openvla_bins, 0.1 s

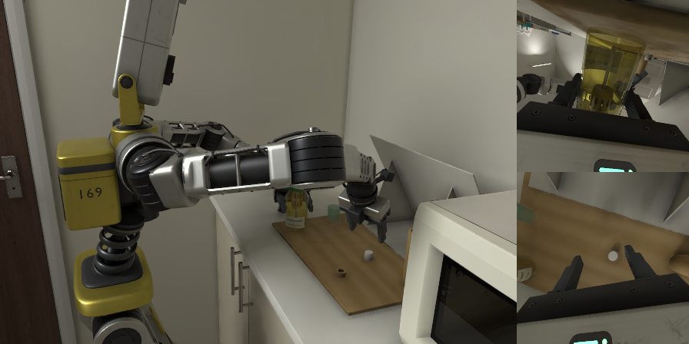R 274 149 995, 25 74 63, 72 29 -63, 71. L 114 104 1150, 11 43 -90, 99 -3 10, 68. Base. Camera 1428, 1 -96 -30

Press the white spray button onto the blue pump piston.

129 134 129 127 122 121 165 128 128 128 128 128 128 133 128 128 128
